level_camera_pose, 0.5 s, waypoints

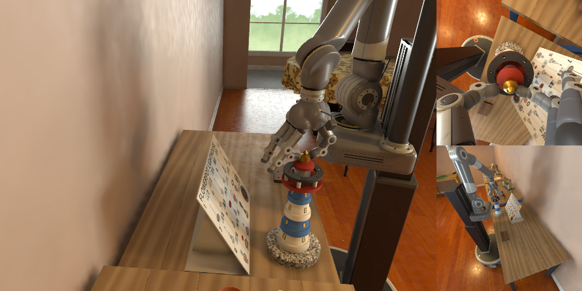R 244 426 807, 1 100 1, -96 1 -27, 27, tips 0 -30 156, 30 109 169, 0 21 158, -30 103 172. Base. Camera 759, 0 43 90, 100 -1 0
R561607452501600501404501473027t500500500i500500500m500500500r500500500 B500500500

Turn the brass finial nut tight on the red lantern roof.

R561606451500600501404500472039t500498501i500515488m500509503r500521486
